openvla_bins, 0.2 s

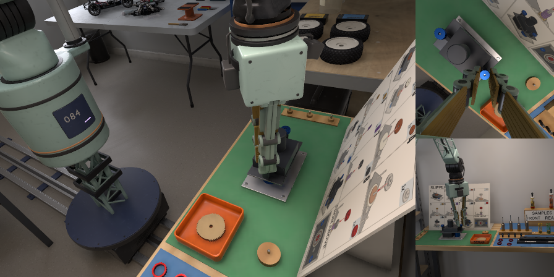R 111 37 516, 15 75 65, 8 65 -76, 19. Camera 475, -15 -75 -65

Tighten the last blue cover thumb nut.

128 128 128 135 162 157 43
